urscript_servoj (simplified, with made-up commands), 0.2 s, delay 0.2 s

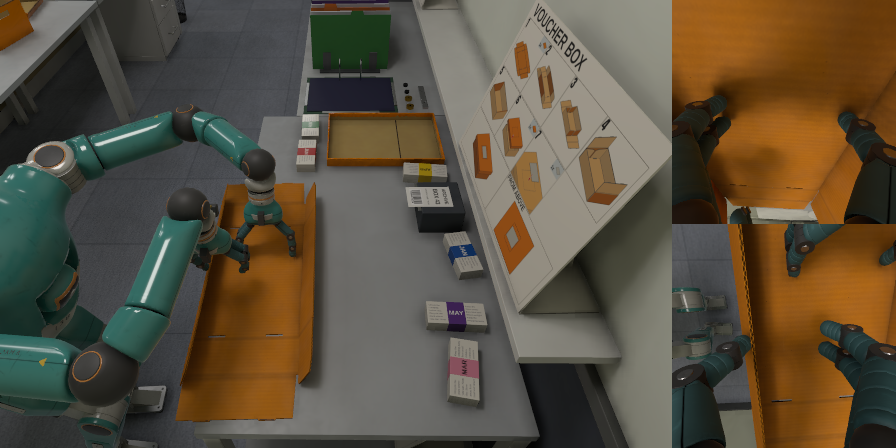R joints 122 42 -62 94 -84 91 -101, 504 41 83, 4 22 -97, 100 3 5, 67, tips 0 -41 145, 12 43 146, -12 43 147. L joints 112 62 -66 87 -79 85 53, 584 135 20, -1 -24 -97, 100 3 -2, 109, tips 0 63 145, 12 -63 146, -12 -62 147. Torso joints 303. Base. Camera 772 -595 871, -1 70 -72, 100 1 -1
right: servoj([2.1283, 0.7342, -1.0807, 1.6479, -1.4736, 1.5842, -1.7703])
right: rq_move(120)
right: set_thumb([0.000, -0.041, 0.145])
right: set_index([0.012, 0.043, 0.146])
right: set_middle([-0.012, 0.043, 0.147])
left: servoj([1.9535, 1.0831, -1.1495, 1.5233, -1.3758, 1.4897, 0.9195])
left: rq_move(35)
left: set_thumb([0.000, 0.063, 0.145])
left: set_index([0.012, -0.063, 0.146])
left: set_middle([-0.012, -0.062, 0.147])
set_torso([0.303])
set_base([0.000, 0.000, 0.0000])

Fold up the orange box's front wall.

right: servoj([2.1079, 0.6907, -1.0955, 1.4996, -1.4642, 1.5858, -1.8768])
right: rq_move(128)
right: set_thumb([0.000, -0.037, 0.145])
right: set_index([0.012, 0.043, 0.147])
left: servoj([1.9298, 1.0916, -1.1569, 1.5523, -1.3996, 1.4536, 0.9279])
left: set_thumb([0.000, 0.064, 0.146])
left: set_index([0.012, -0.063, 0.147])
set_base([0.000, 0.000, -0.0001])
